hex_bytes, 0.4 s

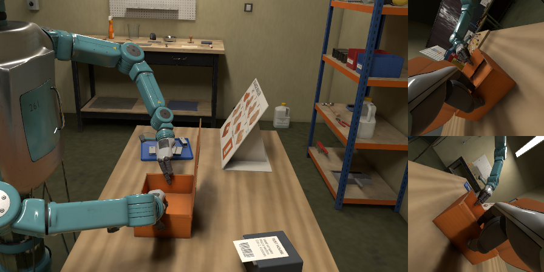R -92 604 863, 25 90 36, -3 -37 93, 15, tips 15 25 124, 16 67 125, 6 44 69. L -92 606 1087, 26 94 -24, -4 25 97, 0, tips 15 -35 124, 17 -53 126, 7 -45 62. Base. Camera 657, 1 38 93, 100 -4 0

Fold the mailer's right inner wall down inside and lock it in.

8027E37F67F77F8801FFD800800800800800800800800800800800800800800800FFF800800800800800800800800800800800800
